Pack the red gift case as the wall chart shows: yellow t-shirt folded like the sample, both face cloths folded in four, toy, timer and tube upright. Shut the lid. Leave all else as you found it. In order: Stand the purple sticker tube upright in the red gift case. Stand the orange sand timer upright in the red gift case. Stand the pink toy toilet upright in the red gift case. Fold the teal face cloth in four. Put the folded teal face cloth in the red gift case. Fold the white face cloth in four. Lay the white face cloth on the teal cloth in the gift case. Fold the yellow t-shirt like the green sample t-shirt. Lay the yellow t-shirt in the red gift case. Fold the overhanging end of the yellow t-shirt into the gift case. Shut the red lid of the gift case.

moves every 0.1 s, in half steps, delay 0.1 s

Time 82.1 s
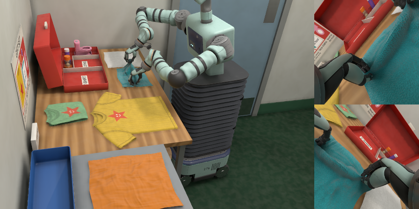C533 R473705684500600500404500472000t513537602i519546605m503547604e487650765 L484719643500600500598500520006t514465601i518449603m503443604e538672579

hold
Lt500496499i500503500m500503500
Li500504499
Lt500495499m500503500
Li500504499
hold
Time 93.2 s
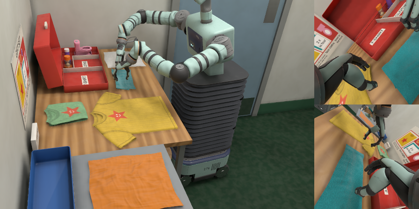C533 R460701669500600500484500401052t512507604i518571605m503571605e485655761 L467699619504600501599495517044t513489604i518432606m504432606e542661569

R514498483500464500500t500498500i500503500m500503500 L527482459499504504500t500504500i500497500m500497500
R515496484500464500500t501498500 L528482457499506504500t500502500m500498500
R515496484500466500500t501498500i500502500m500502500 L528484457500506503500t500503500i500497500m500497500
R514496486500468500500t500498500i500502500m500502500 L527484462500504503500
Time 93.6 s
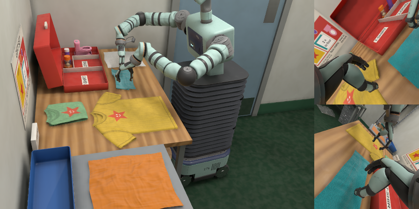C533 R462701665500600500512500401057t513505604i518574605m503574605e483658755 L472696610501600500599499513050t512492604i518429606m504429606e551659561

R511496489500476500500 L520488472t500502500
R507498493500486500500 L514492480499502501500
R504498499501494501500t500499500
hold
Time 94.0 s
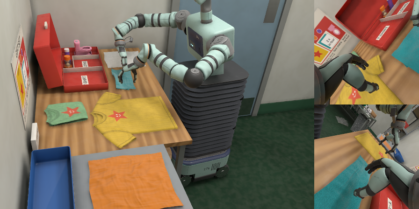C533 R464701663500600500527500404059t513504604i518576605m503576605e482659752 L476694604499600500599501511054t512494604i518427606m503427605e556658557

R501496501500500500500 L503496500
L503496500
hold
R503498500
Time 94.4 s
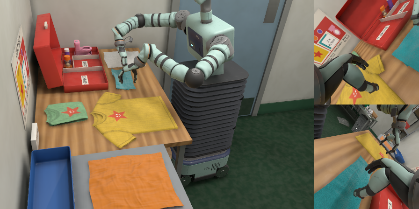C533 R464701663500600500528500404060t513503604i518576605m503576605e482659752 L476694604500600500599500511054t512494604i518427606m503427605e556658557

hold
hold
R501498501
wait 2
R503506497t500501500i500499500m500499500
R504516490t500502500i500498500m500498500
R503528483500502500500t500506500i499495500
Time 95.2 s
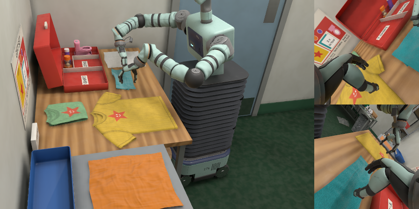C533 R464703662500600500528500404059t513503604i518575605m503575605e482660751 L476694604500600500599500511054t512494604i518427606m503427605e556658557

R503538477500504500500t500502500i500497500m500498500
R503540477500504500500t500503500i500497500e498520479
R501536484499504501500t500509500i500493500m500496500
R503528491t500502500i500498500m500499500
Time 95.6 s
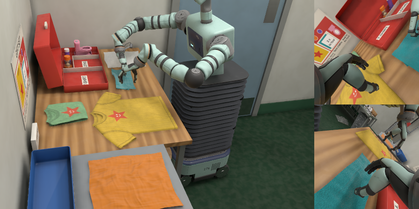C533 R464712658501600500525500403053t513507604i518571605m503573605e482665747 L476694604500600500599500511054t512494604i518427606m503427605e555658557

R503524497t500507500i500496500m500497500
R503520500t500497500i500503500m500499500
R503514500
R503510500
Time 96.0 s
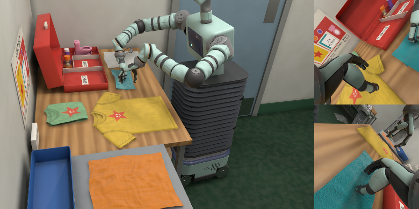C533 R464717657500600500525500403046t513511605i518569605m503571605e483668746 L476694604500600500599500511054t512494604i518427606m503427605e555658557

R503508500
hold
R501500501t500499500
hold
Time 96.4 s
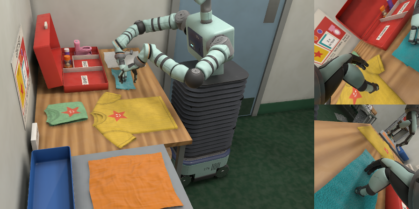C533 R464719657500600500525500403049t513509605i518570605m503570605e483668746 L476694604500600500599500511054t512494604i518427606m503427605e555658557

hold
Rt500503500i500498500m500499500
Rt500508500i500494500m500498500
Rt501513499i500491500m500496500
Rt501515498i500491499m500495499
R501502501t501514498i500492499m500494499
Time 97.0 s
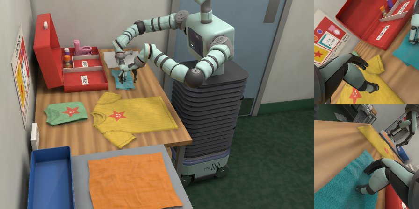C533 R464719657500600500525500403035t513518604i518563605m503567605e483668746 L476694604500600500599500511054t512494604i518427606m503427605e555658557

Ri500493499m500494499
Rt500507499i500494499m500494500
Rt500502500i500496500
Rt500503499i500495499m500496500
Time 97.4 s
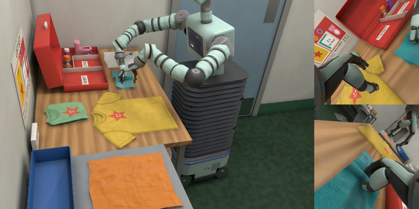C533 R464719657500600499525499403020t513527603i518557604m503560604e483668746 L476694604500600500599500511054t512494604i518427606m503427605e555658557

Rt500501500i500497500
Rt500505499i500495499m500496500
Rt500506499i500495500m500496500
Rt500506499
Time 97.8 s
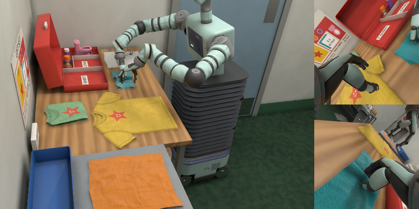C533 R464719657500600499525499403012t514530602i518553604m503556604e483669746 L476694604500600500599500511054t512494604i518427606m503427605e555658557

Rt500505499i500496500m500497500
Rt500505499i500496499m500497500
Ri500496499m500496500
Rt500504499i500496499
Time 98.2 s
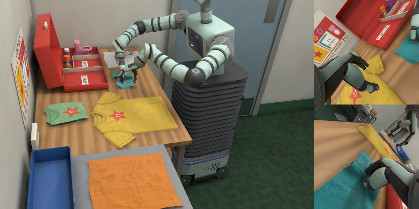C533 R464719657500600499525499403004t514534602i518549604m504553604e483669746 L476694604500600500599500511054t512494604i518427606m503427605e555658557

Ri499496499m500497500
Rt500504499
Ri500496499m500497500
Rt501505499i500496499
hold
Ri500495499m500497499
Rt500506498
hold
Ri499494498m500497499
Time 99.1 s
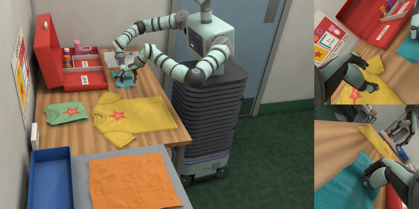C533 R464719657500600499525499403001t513535602i517547604m503549604e483668746 L476694604500600500599500511054t512494604i518427606m503427605e555658557

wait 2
R501498501t501507498
R501496501
R501490501i500494498
R501484501m500497499
R503480500
R503476500t501507497
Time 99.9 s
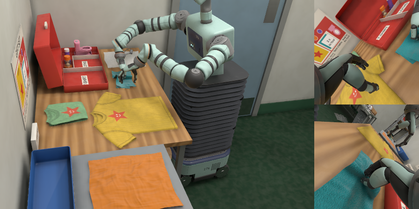C533 R464717657500600500525500403001t513535603i517548604m503549604e483667746 L476694604500600500599500511054t512494604i518427606m503427605e555658557

R501472501
R501470501
R503468500
R503466500
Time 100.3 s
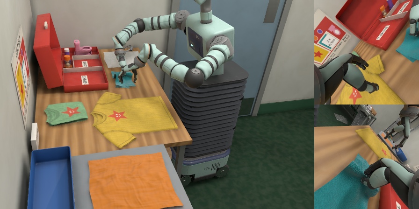C533 R464711657500600500525500403001t513535602i517548604m503548604e482664747 L476694604500600500599500511054t512494604i518427606m503427605e555658557

R503472500
R501482501
R501490501
hold
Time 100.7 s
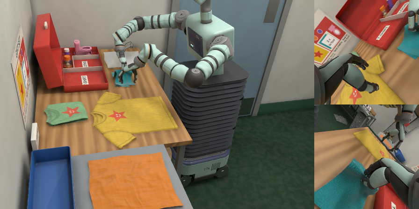C533 R464707657500600500525500403001t513535602i517548604m503548604e482662747 L476694604500600500599500511054t512494604i518427606m503427605e555658557

hold
R503490500
R503480500
R501466501
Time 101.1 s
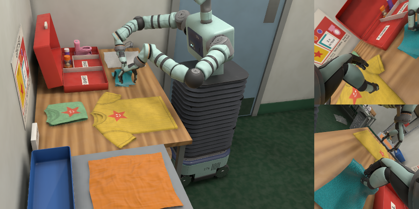C533 R464705657500600500525500403001t513535602i517548604m503548604e481661747 L476694604500600500599500511054t512494604i518427606m503427605e555658557

R501454501
R503448500
R503446500
R503444500
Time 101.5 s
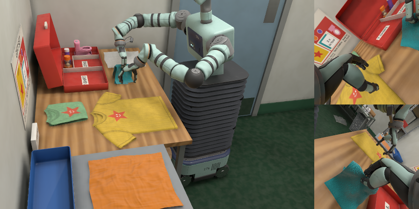C533 R464696657500600500525500403001t513535602i517548604m503548604e480655747 L476694604500600500599500511054t512494604i518427606m503427605e555658557

R501446501
R501446501
R501450501
R501464501i500493498
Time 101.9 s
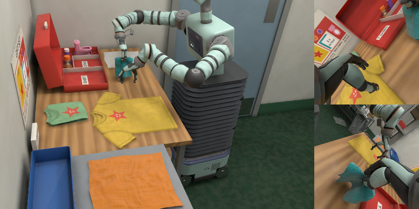C533 R464684657500600500525500403001t513535602i517548604m503548604e480649747 L476694604500600500599500511054t512494604i518427606m503427605e555658557

R503476500
R503486500
Rt501508497m501497499
hold
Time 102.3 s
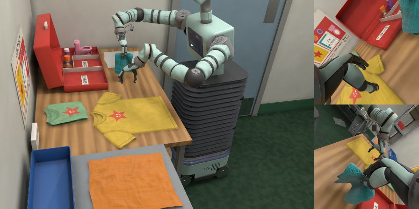C533 R464680657500600500525500403001t514534603i518547605m503548604e480647747 L476694604500600500599500511054t512494604i518427606m503427605e555658557

hold
hold
hold
hold
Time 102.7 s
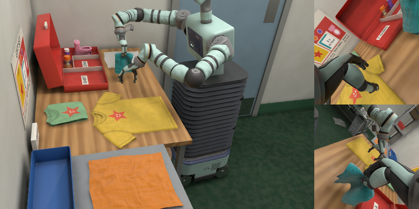C533 R464680657500600500525500403001t514534603i518547605m504548604e480647747 L476694604500600500599500511054t512494604i518427606m503427605e555658557

hold
hold
hold
hold
hold
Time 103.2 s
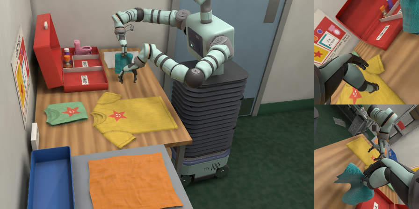C533 R464680657500600500525500403001t514534603i518547605m504548604e480647747 L476694604500600500599500511054t512494604i518427606m503427605e555658557

hold
R496496501500504500500
R489496506500510500500
R479494510500518500500
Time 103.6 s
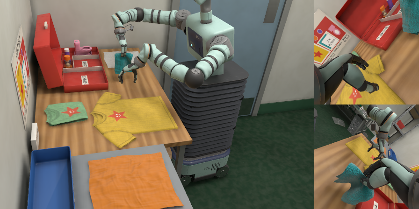C533 R463680657500600500521500402001t514534603i518547605m504548604e480647747 L476694604500600500599500511054t512494604i518427606m503427605e555658557

R472494511500524500500
R468494513501528501500
R466494517501528501500
R468494519500528500500
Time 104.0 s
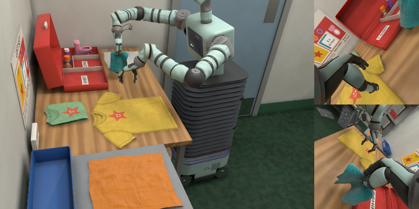C533 R455680660500600500501500400001t514534603i518547605m504548604e480645750 L476694604500600500599500511054t512494604i518427606m503427605e555658557

R468494519500530500500
R469494520499530501500
R472496523499528501500
R475496523500528500500
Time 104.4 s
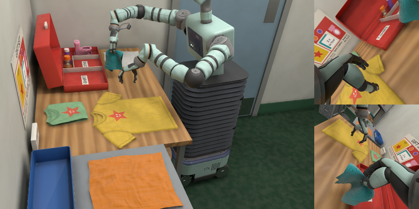C533 R448679664500600500479500402001t513534603i518547605m504548604e482644754 L476694604500600500599500511054t512494604i518427606m503427605e555658557

R475496523501530501500
R476496524501530501500
R476496527500528500500
R478496528500528500500
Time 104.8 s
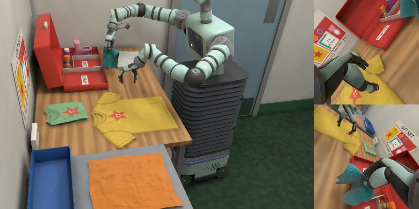C533 R442679670500600500458500409000t513534603i518547605m504548604e483641757 L476694604500600500599500511054t512494604i518427606m503427605e555658557

R480496531501530501500e509486517
R483496531500530503500e509486517
R485496535499528501500e509490517
R486498537500528500500
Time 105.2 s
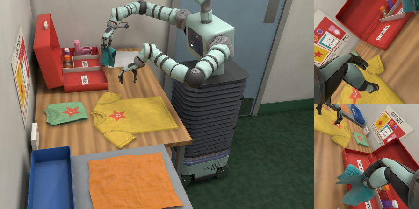C533 R438679677500600500438500421000t513534603i518547605m504548604e485638762 L476694604500600500599500511054t512494604i518427606m503427605e556658557

R487500538500530500500
R489500540500528500500
R489500540500528500500
R489500540501530501500
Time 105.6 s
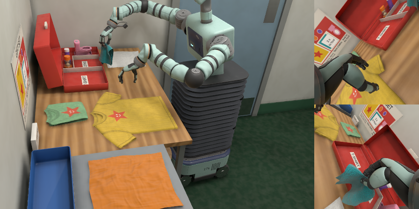C533 R434680686500600499422500437000t513534603i518547605m504548604e488637767 L476694604500600500599500511054t512494604i518427606m503427605e556658557

R489500540503530500500
R490502538501528499500
R489502537500528500500
R487504533500526500500
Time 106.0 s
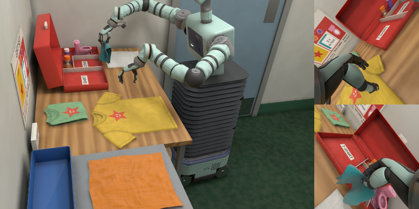C533 R431681695500600500410500456000t513534603i518547605m504548604e490635770 L476694604500600500599500511054t512494604i518427606m503427605e556658557

R487508530501524501500
R487518527501518501500
R487528524500514500500
R492524517500510500500
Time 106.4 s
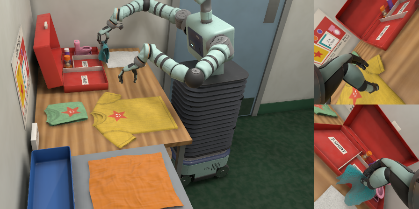C533 R428685701500600500405500470000t513534603i518547605m504548604e491636771 L476694604500600500599500511054t512494604i518427606m503427605e556658557

R496514510501506501500
hold
hold
hold
